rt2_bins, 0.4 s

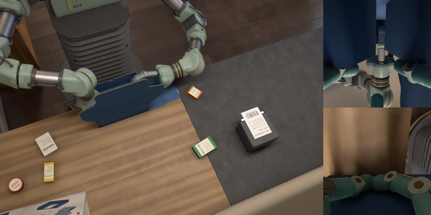R 495 -121 871, 0 0 -100, -87 50 0, 5, tips 0 -13 141, 5 -3 137, -11 7 141. L 484 71 931, -1 -99 -15, 86 7 -50, 54, tips 0 33 145, 25 -21 146, -35 -20 147. Base. Camera 1010 -113 2024, -34 20 -92, 37 93 6

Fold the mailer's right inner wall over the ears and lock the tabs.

0 128 128 125 128 128 128 229 128 132 125 127 132 131 127 126 128 128 128 128 128 127 127 138 128 128 128 128 128 128 128 128 128 128 128 128
